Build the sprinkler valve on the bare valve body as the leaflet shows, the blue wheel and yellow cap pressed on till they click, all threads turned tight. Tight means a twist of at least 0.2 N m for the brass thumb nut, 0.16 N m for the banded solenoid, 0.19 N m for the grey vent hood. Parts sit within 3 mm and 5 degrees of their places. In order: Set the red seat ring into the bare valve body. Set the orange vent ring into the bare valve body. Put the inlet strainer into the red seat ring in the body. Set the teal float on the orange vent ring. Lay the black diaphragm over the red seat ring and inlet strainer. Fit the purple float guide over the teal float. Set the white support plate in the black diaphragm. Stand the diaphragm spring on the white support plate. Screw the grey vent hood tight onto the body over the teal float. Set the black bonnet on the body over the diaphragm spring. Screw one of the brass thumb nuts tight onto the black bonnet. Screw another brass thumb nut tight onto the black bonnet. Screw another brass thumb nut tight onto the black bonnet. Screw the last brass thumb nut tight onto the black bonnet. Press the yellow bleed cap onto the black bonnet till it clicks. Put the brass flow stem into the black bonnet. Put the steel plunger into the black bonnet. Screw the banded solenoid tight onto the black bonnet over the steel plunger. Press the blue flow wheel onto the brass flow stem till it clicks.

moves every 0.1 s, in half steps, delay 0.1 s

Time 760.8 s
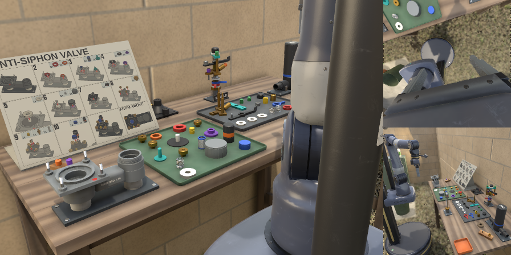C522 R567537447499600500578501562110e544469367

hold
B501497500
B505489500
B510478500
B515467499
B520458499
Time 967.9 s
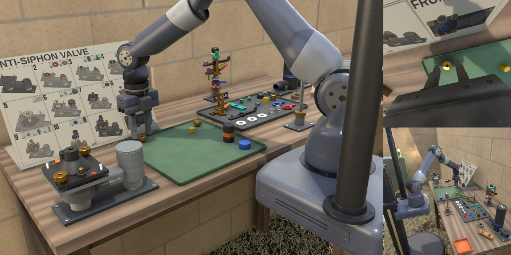C522 R460607497500600500575500566038e521496468

hold
hold
R502498501500500500479
hold
hold
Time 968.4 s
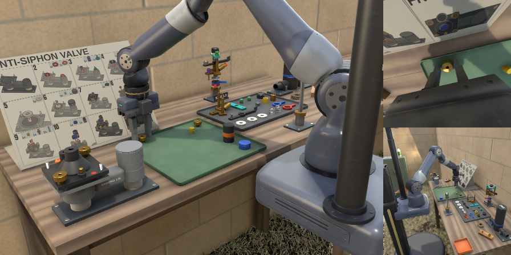C522 R460609497500600500575500566035e520497469

hold
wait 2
R504474495500494500500
R503452488500484500490
R498450467500456500500
R496464446500428500500
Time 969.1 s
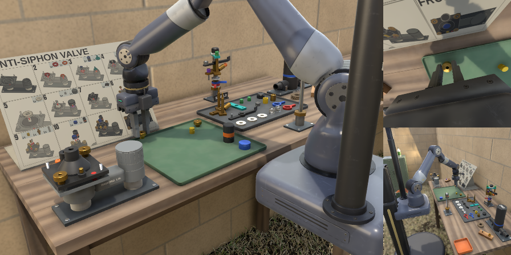C522 R460604496500600500572500570024e522494467

R496470436500412500500
R495470433500410500500
R495472433498410499500
R496472436498410499500
R497470434500408500500
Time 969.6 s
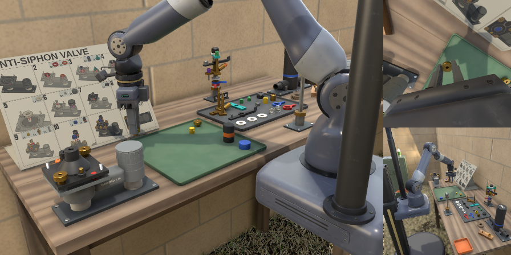C522 R458596479500600500501500600024e525489458

R495470433500408500500
R495472433500408500500
R494472435500410500500
R496470436500410500500
R495470433500408500500
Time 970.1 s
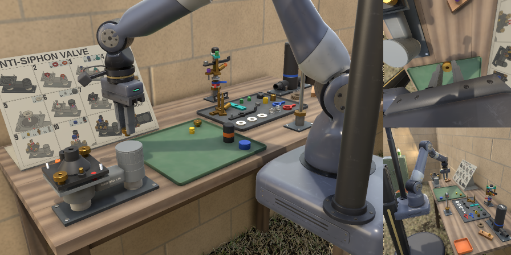C522 R456588461500600500424500565024e528485449

R496472436501410498500
R494472435501408498500
R494470435498410499500
R496470436498410499500
R496472436500408500500
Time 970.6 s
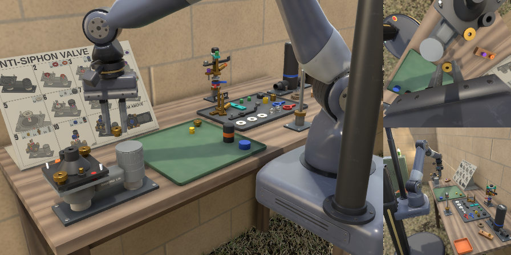C522 R454580443500600500402500482024e530483441

R495472433500408500500
R494472435500410500500
R496472436498410499500
R495474438498412499500
R496480442500418500500
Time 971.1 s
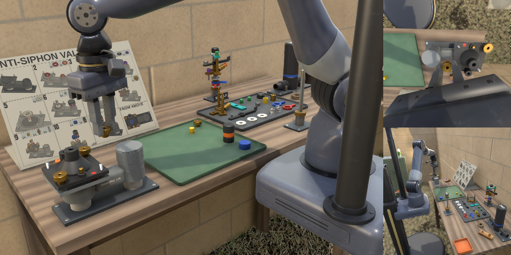C522 R452573424500600500450500413024e531483434

R499502456500438500500
R500526474500462500500
R500536489500482500500
R501536498
R502522501
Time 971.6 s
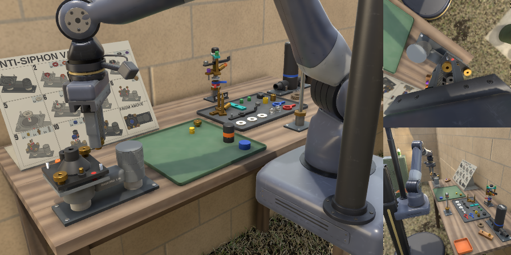C522 R451576414500600500498500400024e528485430

R502506501
hold
hold
R502510501
R502520501
R502522501
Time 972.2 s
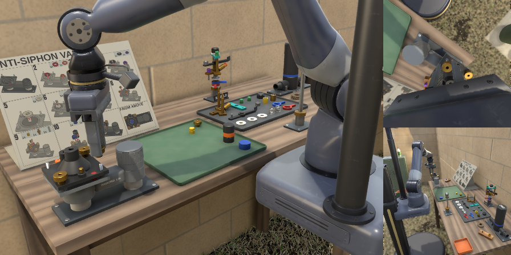C522 R451579414500600500498500400024e527486430

R500518500
R502516501
R502514501
R502512501
hold
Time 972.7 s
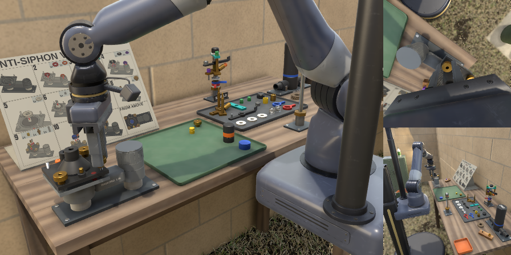C522 R451584414500600500498500400024e525487429

hold
R500500500499546502500
R500500500499592502500
R500500500499608502500
R500500500499610502500
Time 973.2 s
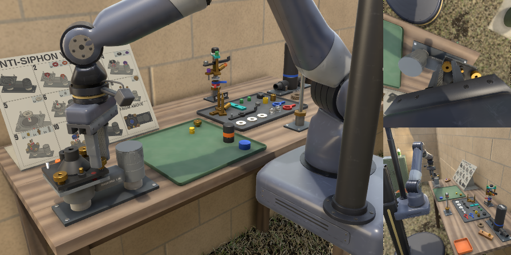C522 R451585414500600500465500406024e525487429

R500500500499612502500
R500500500499614502500
R502500501499612502500
R502500501499608502500
R502500501499608502500
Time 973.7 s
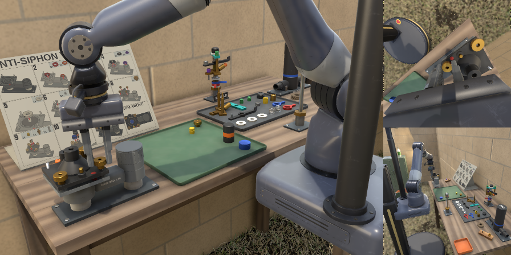C522 R451585414501600500401501484024e525487429

R502500501499610502500
R502500501499612502500
R502500501501610503500
R504500502501610503500
R504500502499610502500
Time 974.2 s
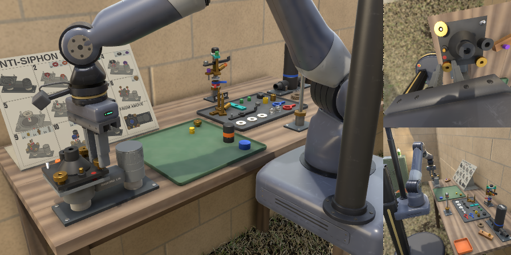C522 R451585414501600500436500577024e525487429

R504500502499610502500
R504500500500608500500
R504500500500612500500
R504500500500610500500
R503500499500610500500
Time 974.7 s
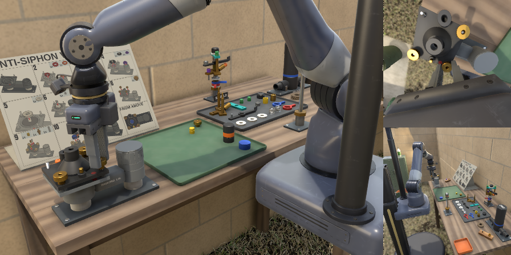C522 R451585414500600500535500594024e525487429

R503500499500610500500
R503500499499610502500
R503500499499610502500
R503500499499608502500
R503500499499610502500
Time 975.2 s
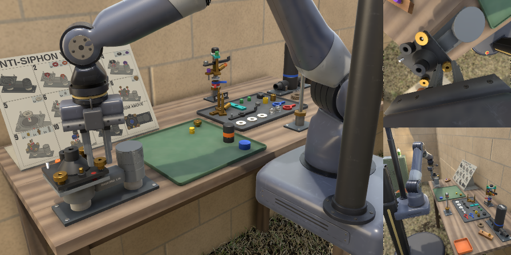C522 R451585414500600500599500517024e525487429

R501500498499610502500
R501500498499608502500
R501500498498610504500
R501500498498602504500
R501500498499564502500
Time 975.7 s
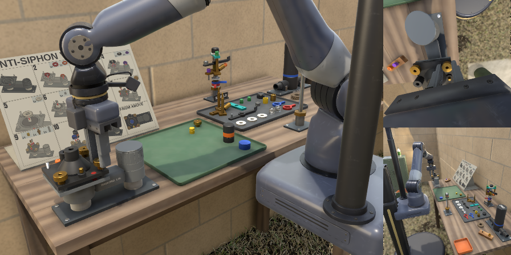C522 R451585414501600500564500423024e525487429

hold
hold
hold
R501500498500500500510
R500500500500500500507
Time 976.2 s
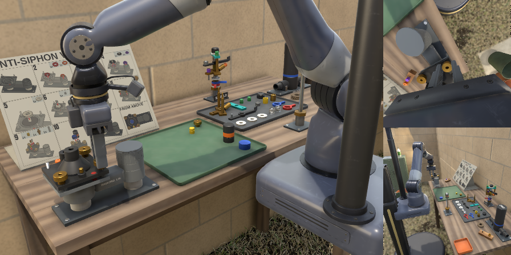C522 R451585414500600500540500408024e525487429

R500500500
hold
R502498501499474502500
R502498501500430500500
R504496502500400500500
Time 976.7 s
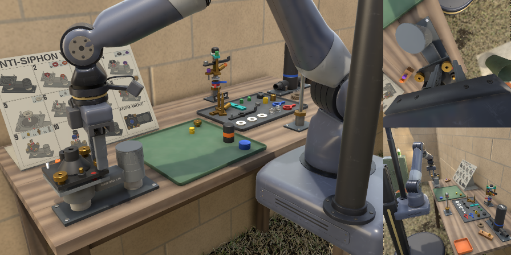C522 R451586414500600500547500412031e525487429

R502498501500392500500
R502498501500392500500
R502498501500390500500
R504496502500390500500
R504496502500390500500
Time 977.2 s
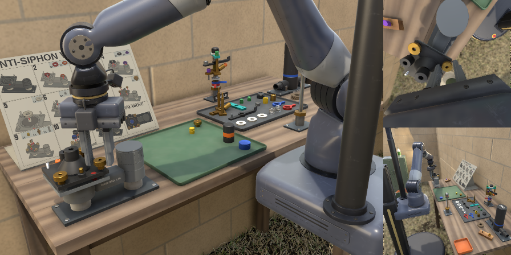C522 R451585414500600500600500491031e525487429

R502498501500388500500
R502498501500390500500
R502498501502390501500
R502498501502392501500
R503498499501390498500
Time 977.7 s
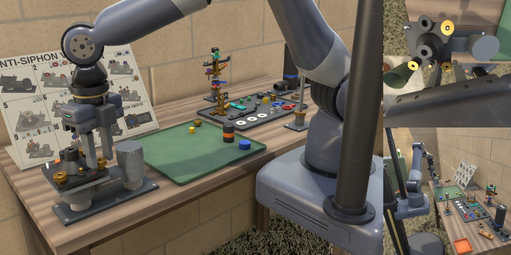C522 R451585414500600500557500582031e526487429

R502498501501390498500
R502500501500390500500
R502500501500392500500
R502498501500390500500
R502498501501390498500
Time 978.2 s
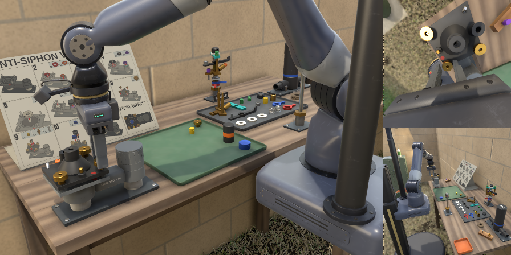C522 R451585414500600500458500591031e525487429

R502498501501390498500
R502500501500390500500
R502500501500390500500
R502498501500390500500
R502498501500390500500
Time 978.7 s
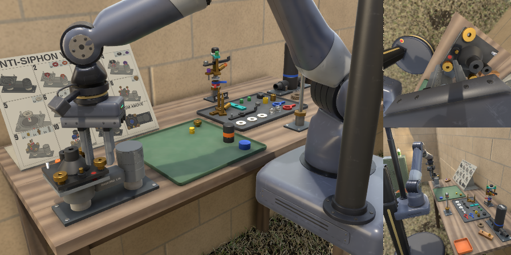C522 R451585414500600500400500499031e525487429

R502498501500390500500
R502498501500390500500
R502500501500390500500
R502500501500390500500
R502498501500390500500
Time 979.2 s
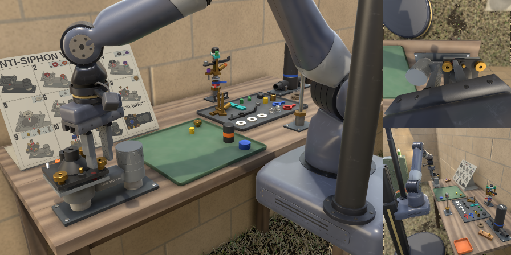C522 R451585414500600500451500413031e525487429

R502498501500416500500
R502498501500458500500
hold
hold
R502498501500502500484
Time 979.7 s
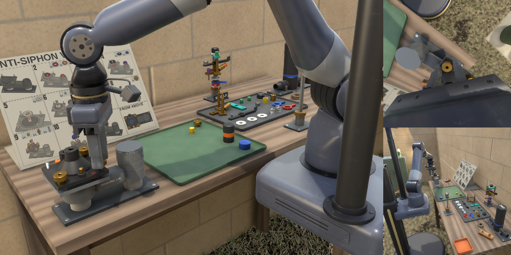C522 R451585414500600500499500400031e525487429

hold
hold
hold
R502500501499524502500
R502500501499568502500
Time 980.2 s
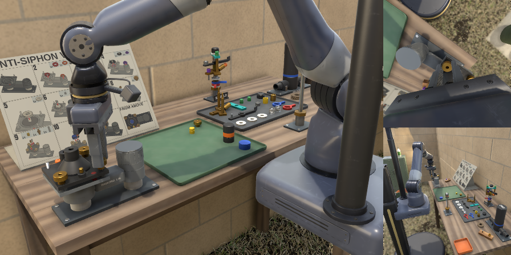C522 R451585414500600500496500400024e525487429

R502500501500600500500
R502500501500610500500
R502500501499608502500
R502500501499608502500
R502500501499610502500
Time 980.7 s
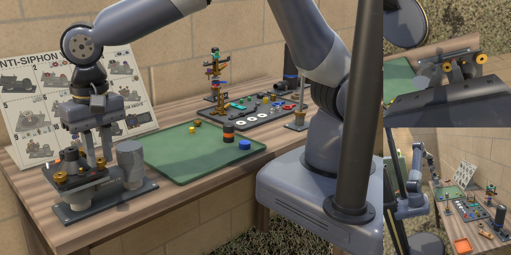C522 R451585414500600500417500444024e525487429

R504500502499612502500
R504500502499610502500
R504500502499610502500
R504500502499610502500
R504500502500610500500
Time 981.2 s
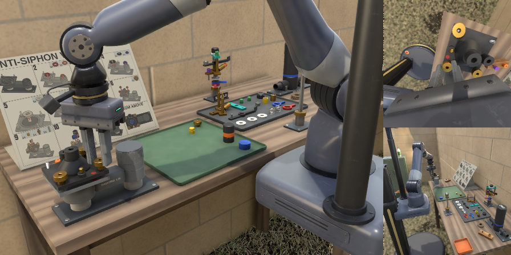C522 R451585414500600500410500544024e525487429

R504500502500610500500
R506500502500612500500
R506500500500610500500
R506500500500610500500
R506500500500610500500
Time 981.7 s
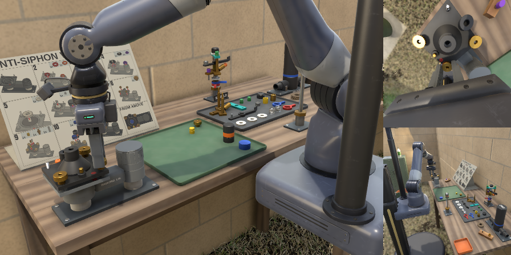C522 R451585414500600500484500599024e525487429

R506500500500610500500
R504500500500608500500
R504500500500610500500
R504500500499612502500
R505500498499608502500
